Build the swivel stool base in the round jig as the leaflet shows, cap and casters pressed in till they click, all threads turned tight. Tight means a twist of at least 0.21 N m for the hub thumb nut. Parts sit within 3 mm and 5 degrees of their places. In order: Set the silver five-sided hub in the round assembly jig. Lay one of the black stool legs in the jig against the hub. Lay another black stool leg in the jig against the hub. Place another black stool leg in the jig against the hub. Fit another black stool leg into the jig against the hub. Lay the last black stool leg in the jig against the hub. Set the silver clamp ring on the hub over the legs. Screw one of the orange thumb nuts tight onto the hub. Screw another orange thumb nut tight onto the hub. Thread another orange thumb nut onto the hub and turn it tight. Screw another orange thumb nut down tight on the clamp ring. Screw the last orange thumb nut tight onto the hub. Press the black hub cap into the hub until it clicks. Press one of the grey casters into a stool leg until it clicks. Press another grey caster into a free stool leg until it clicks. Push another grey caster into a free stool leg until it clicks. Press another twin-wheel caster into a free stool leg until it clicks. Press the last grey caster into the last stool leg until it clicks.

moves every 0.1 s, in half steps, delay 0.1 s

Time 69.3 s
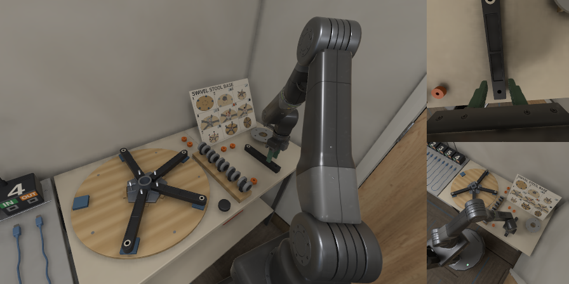C537 R586650422500600500578500562040e568515372

R498518501
R498530501
R499536498
R499532498
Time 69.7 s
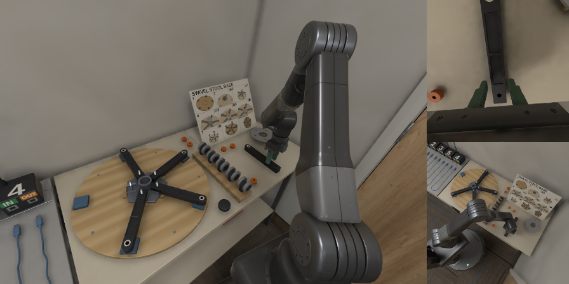C537 R586656422500600500578500562040e568519376

R499522498500500500475
R499510498
hold
hold
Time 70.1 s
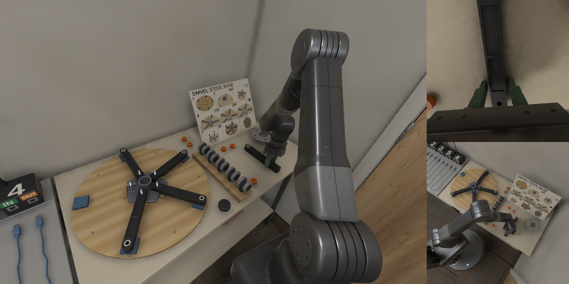C537 R586660422500600500578500562029e568522378

hold
hold
R499496498
R499482498
R497464497
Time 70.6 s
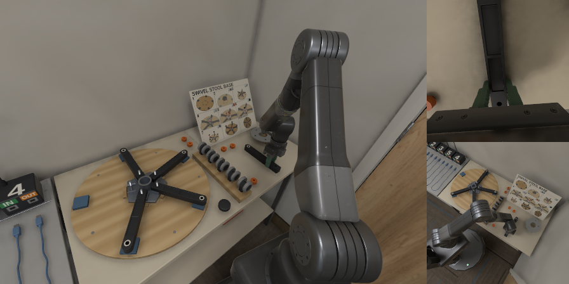C537 R586658422500600499578500562029e568521377

R485448492
R466436488
R438434478
R414440470
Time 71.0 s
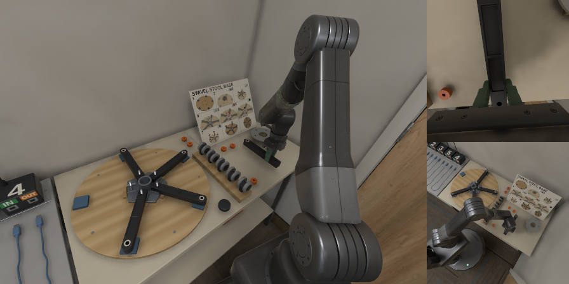C537 R579646420500600500578500562029e564512368

R398450465
R391460463
R388468461
R388472461
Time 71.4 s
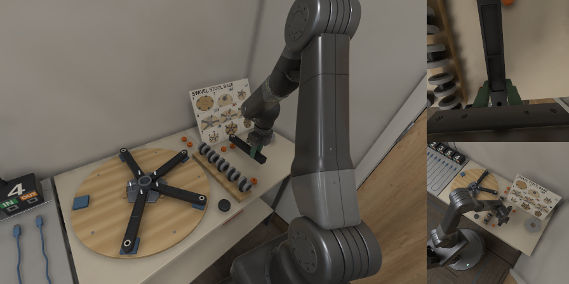C537 R555637412501600500578500562029e551504357

R388476461
R387480460
R386482460501494502500
R386484462501486502500
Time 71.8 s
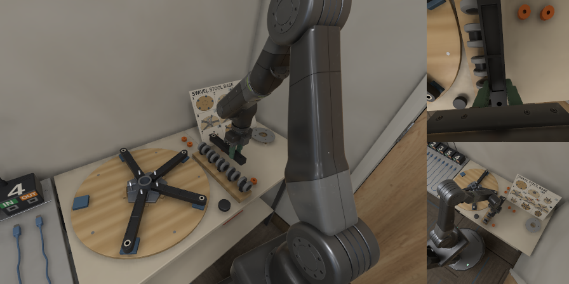C537 R531633404501600500577500563029e540501348

R386488462501474502500
R386490460501464502500
R386492460501460502500
R386492462501458502500
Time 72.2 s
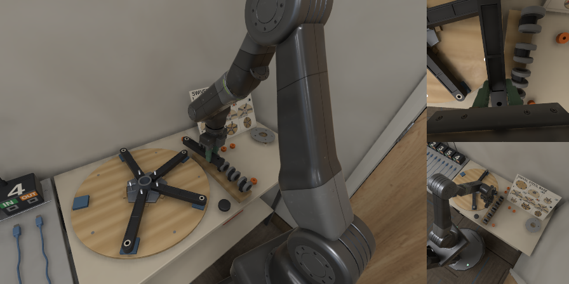C537 R503631394501600500557499582029e529501341

R386494462498456501500
R386496462498456501500
R386498462501458502500
R386500462501458502500
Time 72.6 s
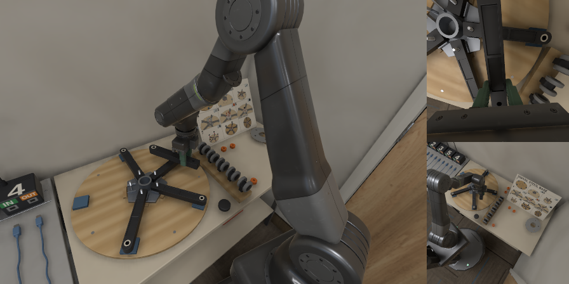C537 R481630387501600500531500595029e517504335

R386500462501458502500
R386502462499458503500
R388504461499458503500
R388508461501458502500
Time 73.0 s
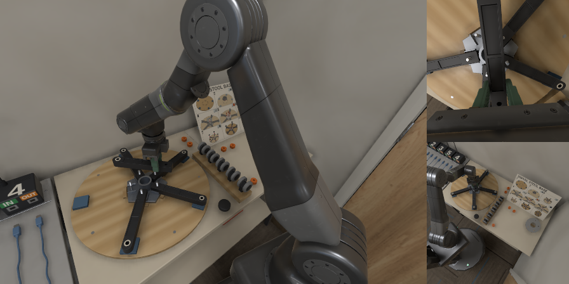C537 R456631378501600500500500600029e504510331

R391512463501460502500
R398516465499462503500
R417520473499468503500
R441522480501476502500
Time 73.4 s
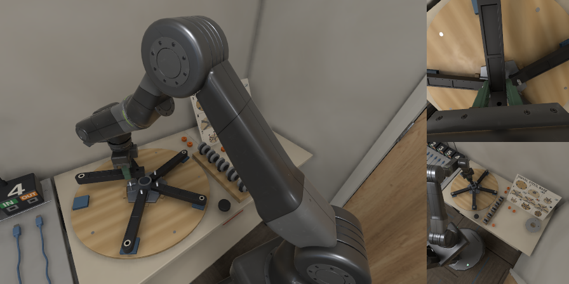C537 R433635371501600500472501596029e492520327

R468524487501486502500
R490524495501492502500
R500514500
R502502499
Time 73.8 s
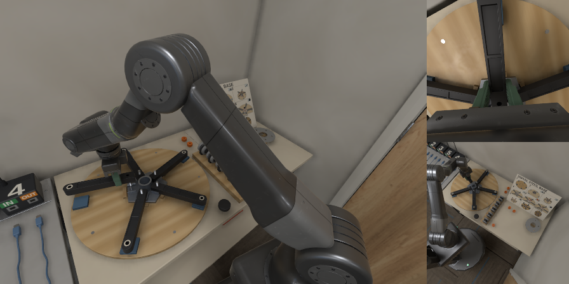C537 R429640369500600500465500593029e488524327

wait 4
R504496501
R506496500
hold
hold
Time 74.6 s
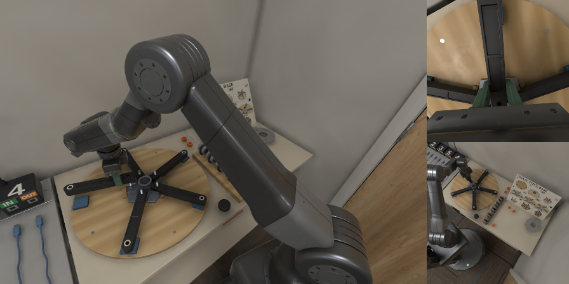C537 R429640369500600500465500594029e488523327

R502498499
hold
R502498499
R502500499
R502504499
R502508499
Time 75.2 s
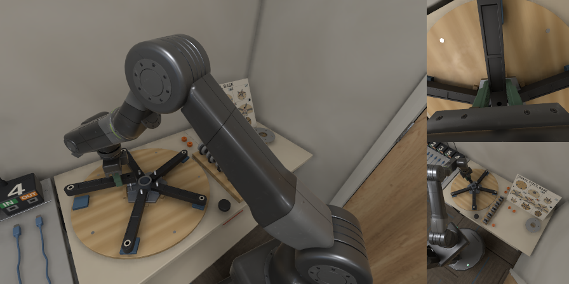C537 R429641369500600500465500594029e488524327

R502508499
R502508499
R502508499
R502508499
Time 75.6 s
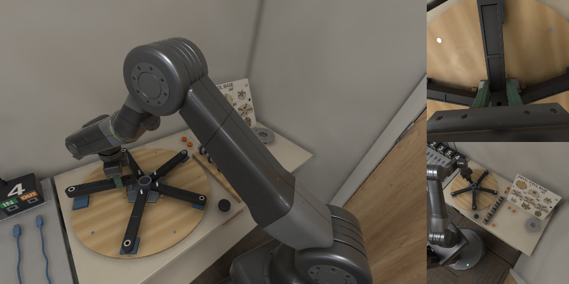C537 R429643370500600500465500594029e487525328

R504508499
R504508499
R502510499
R502510499
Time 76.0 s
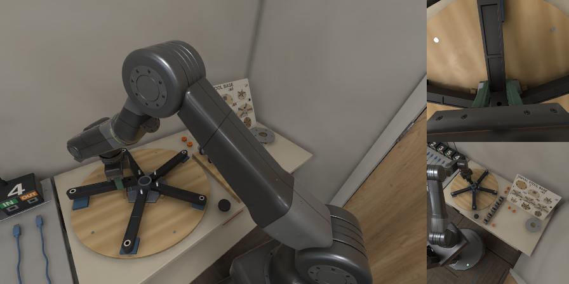C537 R429646370500600500465500594029e486527328

R502508499
R502508499
R502508499
R501508497
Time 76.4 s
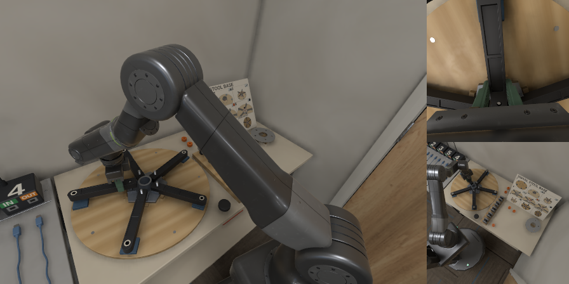C537 R429649370500600500465500594029e485528328

R501508497
R502508499
R502508499
R502508499
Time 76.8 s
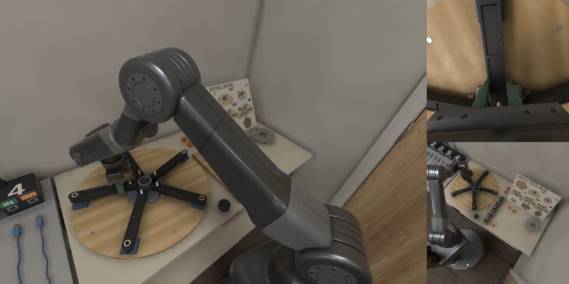C537 R429651369500600500465500594029e484530329

R502508499
R502508499499500503500
R502508499
R504504499
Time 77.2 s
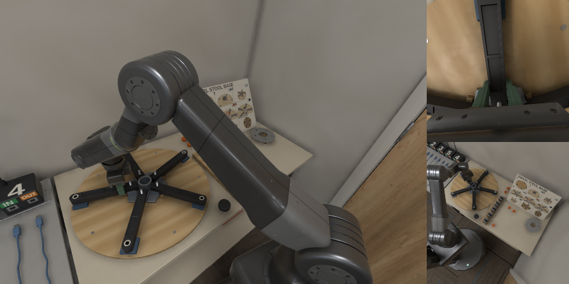C537 R429653369500600500465500594029e483531329

R502500499
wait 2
R502500499500500500510
R502500499500500500508
hold
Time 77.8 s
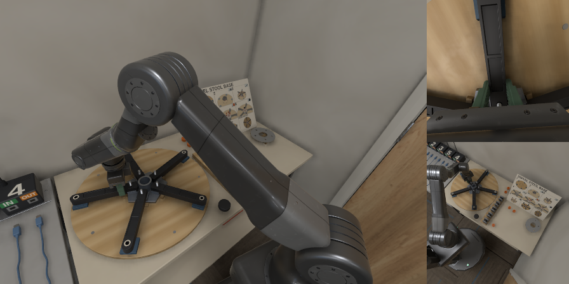C537 R429654369500600500465500594030e483531329

hold
R502490499
R504474499
R504456499
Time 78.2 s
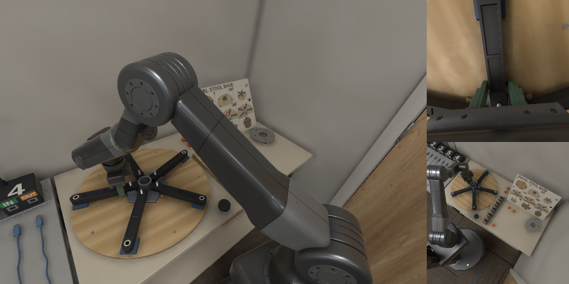C537 R429653369500600500465500594037e484530329

R502434499
R508426504
R523434513500502500500
R547450528500506500521
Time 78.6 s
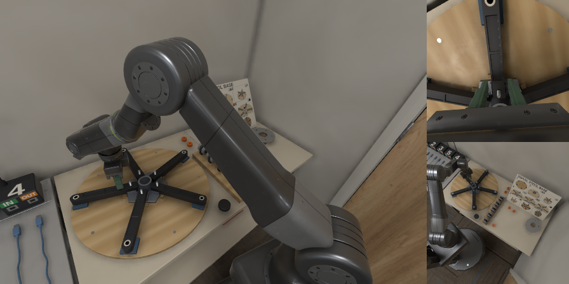C537 R430639370500600500465500594037e490522328

R574458545500506500500
R595464557500506500500
R603472563500508500500
R606478566500508500500
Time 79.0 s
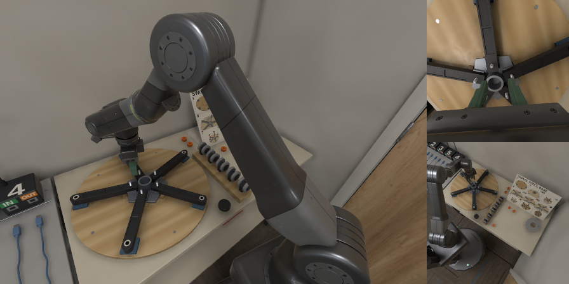C537 R447631381500600500470500595058e502513333

R608482565500508500500
R608486565500508500500
R609488567502508499500
R609490567501508497500
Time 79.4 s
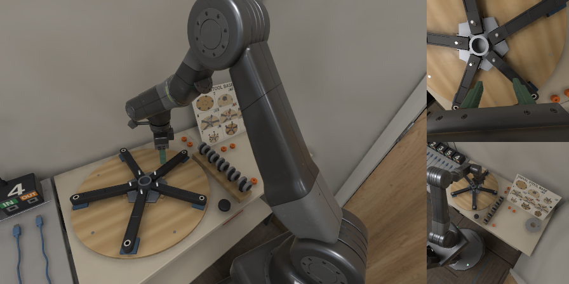C537 R473627397499600500476500597058e514508340

R609492567499510498500
R609496567500510500500
R608498565502508499500
R608498565502508499500
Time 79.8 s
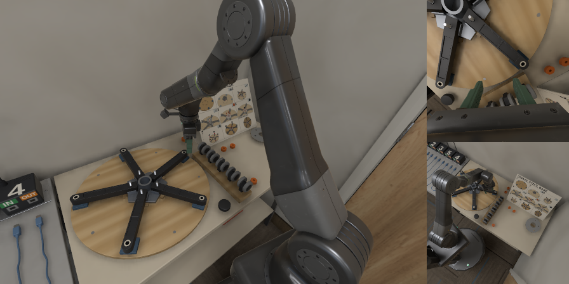C537 R493627411499600499482500598058e525507349

R608498565500508500500
R609502567499508498500
R607504568501508497500
R606504566502508499500
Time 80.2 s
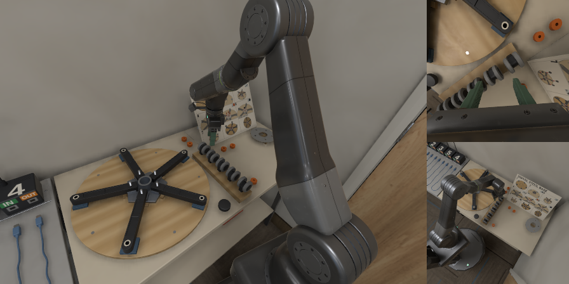C537 R520627427500600499489501599058e536509358

R606504564500508500500
R606508566500508500500
R606510566502508499500
R608512565502508499500
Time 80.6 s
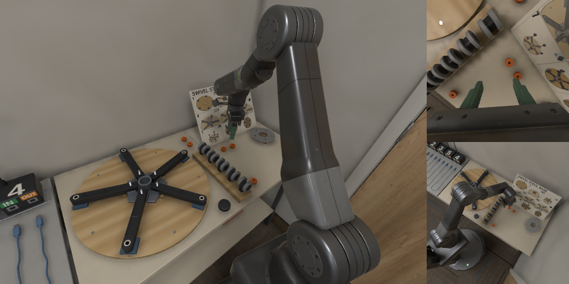C537 R543629442499600499495500600058e547514368

R606514564501508497500
R606518564501508497500
R604522565500508500500
R604526565500508500500
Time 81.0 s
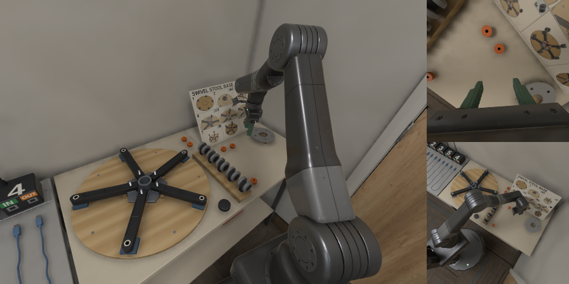C537 R566633457500600499501501600058e558524379

R601534563502508499500
R592542556502508499500
R574550545502508499500
R551552532502506499500
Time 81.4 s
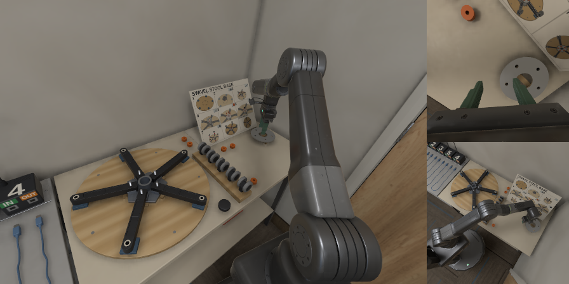C537 R585641468500600499506501600058e568540390

R526546515
R507532502501502497500
R499514498
hold
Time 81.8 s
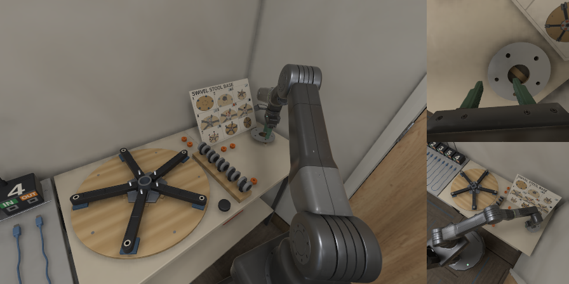C537 R590650472500600500509500600058e570546393

R499498498
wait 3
R497498497
R496498495
hold
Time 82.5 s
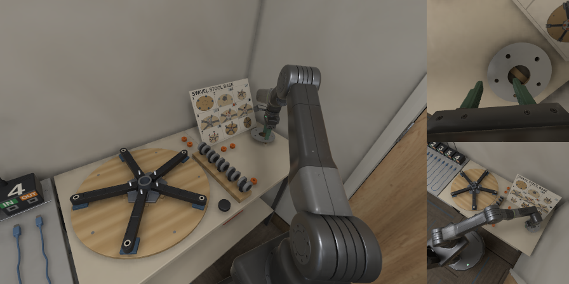C537 R589650471501600500509500600058e570546393

hold
R497512499
R498526501
R498532501
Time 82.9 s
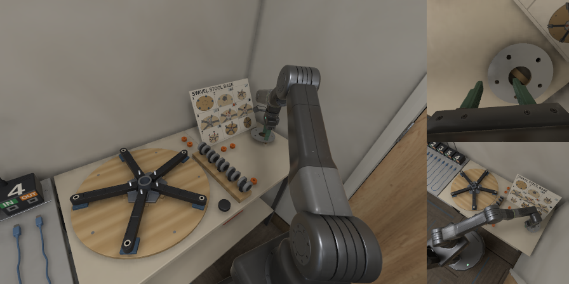C537 R589653472501600500509500600058e570548394

R499526498501500502472
R499514498
R499502498500500500500
hold
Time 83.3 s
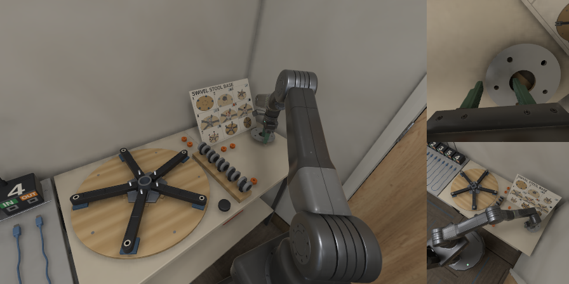C537 R589657472500600500509500600054e570550395

hold
hold
R499496498
R499482496
R494466494
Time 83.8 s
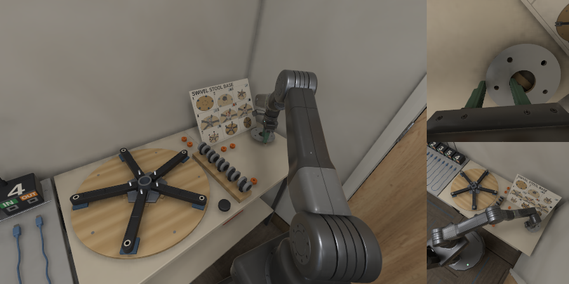C537 R589656472500600499509501600047e570550394

R477452482
R455446466
R432448447
R415454434
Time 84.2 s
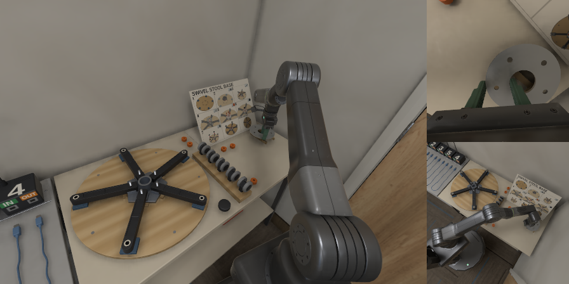C537 R580646465500600500509500600047e565537388

R404464427
R401472425
R401476423
R401478423
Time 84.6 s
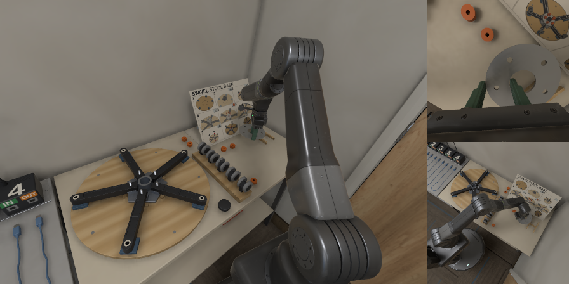C537 R562640451500600500509500600047e554522377

R399482424
R399484424
R401486423
R401488423
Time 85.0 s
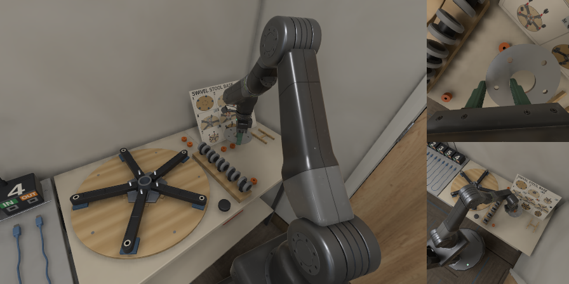C537 R537637433500600500509500600047e542514366

R401490423
R401490423
R401492423
R401492423
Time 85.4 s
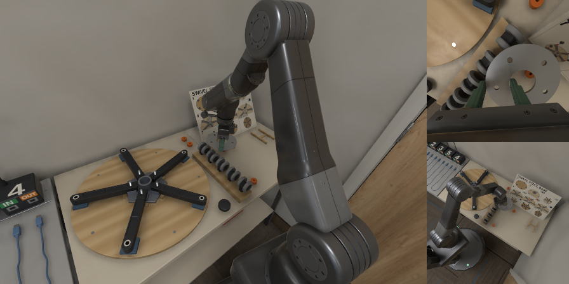C537 R518635418500600500509500600047e531508355

R401494423
R399494424
R401496423
R401498425
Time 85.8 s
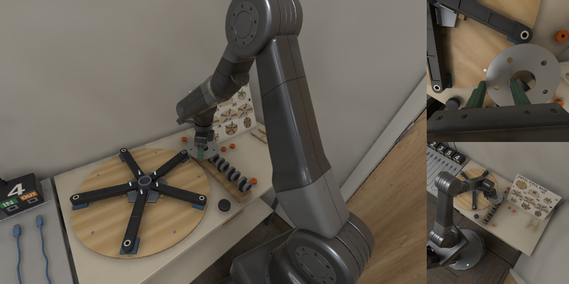C537 R496635401501600500509500600047e521506344

R401498425
R401500423
R401502423
R401504425
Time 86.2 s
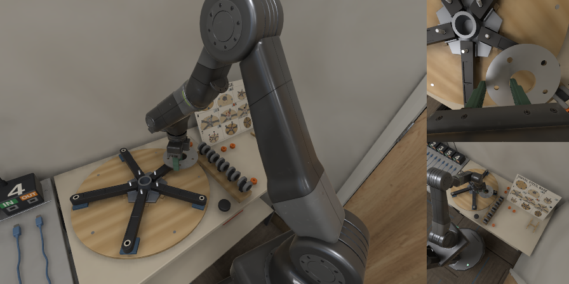C537 R471635383501600500509500600047e510508335

R404504427
R410506431
R426510442
R446512459
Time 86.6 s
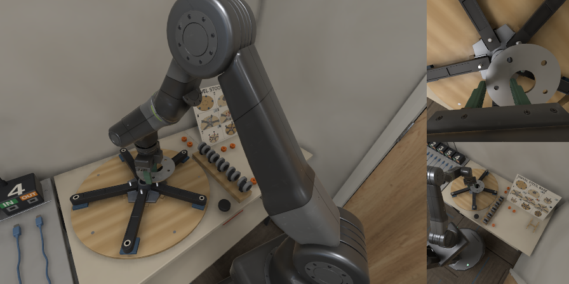C537 R451637368501600500509500600047e500512326

R472516478
R491518491
R499512498
hold
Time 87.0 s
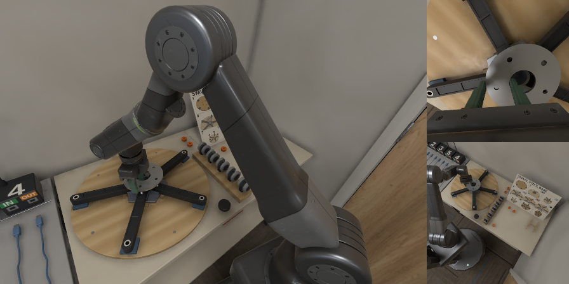C537 R447641365500600499509501600047e496514325

hold
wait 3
R504496501
hold
R504498501
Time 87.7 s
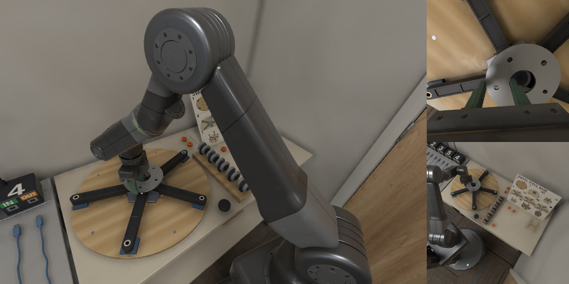C537 R447641365500600500509500600047e497514326

hold
hold
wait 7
R503498497502502499500
hold
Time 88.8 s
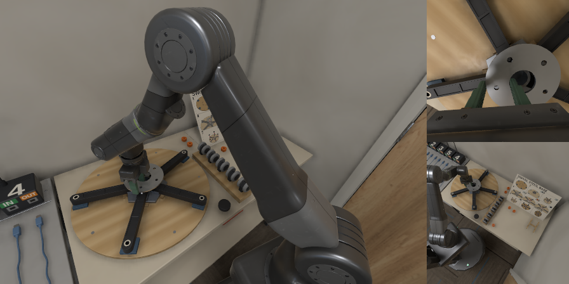C537 R448641365500600500509500600047e496514325

R501500497501502502500
R502506499
R504508499
R502508499
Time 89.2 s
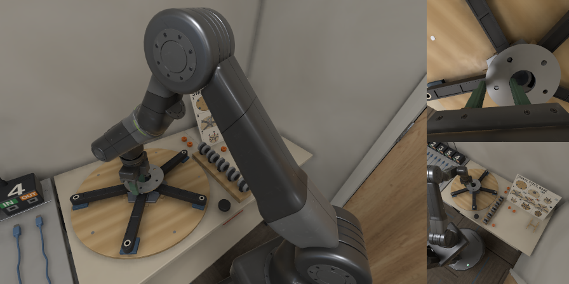C537 R448643365500600500510500599047e496515326

R502508499
R502510499
R504508499
R504508499
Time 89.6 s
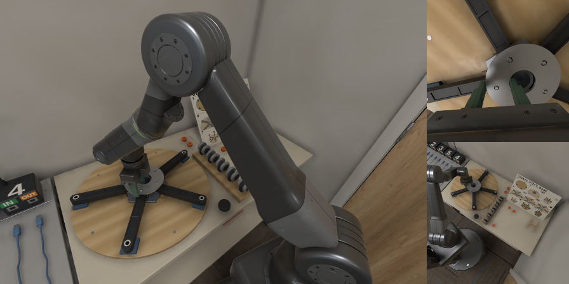C537 R448645365500600500510500599047e495516326

R502506499
hold
R502498499
hold
